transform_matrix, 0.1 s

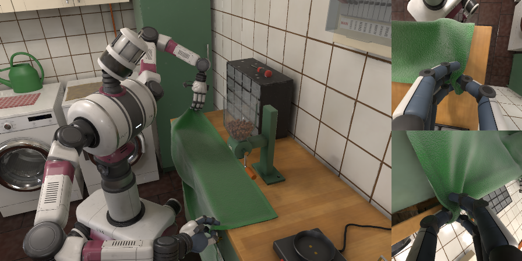R 604 -152 871, 17 90 -39, -88 32 36, 0, tips 0 -5 145, 23 -5 143, 0 13 149, -23 -5 143. L 194 501 966, -12 -28 -95, -71 70 -12, 1, tips 0 5 143, 23 -3 144, 0 -14 148, -23 -3 145. Camera 920 -774 1640, -44 76 -49, 88 47 -6
right matrix: -0.449 -0.877 0.171 0.604 -0.282 0.321 0.904 -0.152 -0.848 0.358 -0.391 0.871; gripper: 0.000; thumb: 0.000 -0.005 0.145; index: 0.023 -0.005 0.143; middle: 0.000 0.013 0.149; ring: -0.023 -0.005 0.143
left matrix: -0.698 -0.705 -0.122 0.194 -0.656 0.699 -0.284 0.501 0.286 -0.118 -0.951 0.966; gripper: 0.001; thumb: 0.000 0.005 0.143; index: 0.023 -0.003 0.144; middle: 0.000 -0.014 0.148; ring: -0.023 -0.003 0.145

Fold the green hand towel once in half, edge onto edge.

right matrix: -0.517 -0.825 0.227 0.604 -0.262 0.405 0.876 -0.153 -0.815 0.393 -0.425 0.881; thumb: 0.000 0.010 0.138; index: 0.023 -0.006 0.143; middle: 0.000 -0.002 0.143; ring: -0.023 -0.005 0.144
left matrix: -0.678 -0.704 -0.209 0.162 -0.597 0.694 -0.402 0.478 0.428 -0.148 -0.891 0.973; thumb: 0.000 -0.003 0.139; index: 0.023 -0.002 0.144; middle: 0.000 -0.002 0.143; ring: -0.023 -0.001 0.144
